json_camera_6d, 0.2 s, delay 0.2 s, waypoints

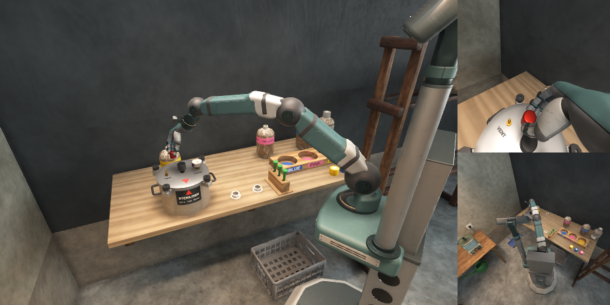R -241 -2 1110, -19 97 13, -59 -22 77, 21, tips 15 28 124, 24 64 126, 6 64 125. Base. Camera 762, -4 -89 -46
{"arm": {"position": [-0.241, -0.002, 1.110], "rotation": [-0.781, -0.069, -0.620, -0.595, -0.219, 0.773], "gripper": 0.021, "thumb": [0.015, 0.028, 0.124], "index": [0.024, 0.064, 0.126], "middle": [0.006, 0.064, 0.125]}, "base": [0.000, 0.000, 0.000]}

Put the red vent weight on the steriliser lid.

{"arm": {"position": [-0.274, 0.040, 1.102], "rotation": [-0.757, -0.063, -0.650, -0.626, -0.213, 0.750], "gripper": 0.007, "thumb": [0.018, 0.043, 0.120], "index": [0.023, 0.055, 0.123], "middle": [0.006, 0.059, 0.123]}, "base": [0.000, 0.000, 0.000]}
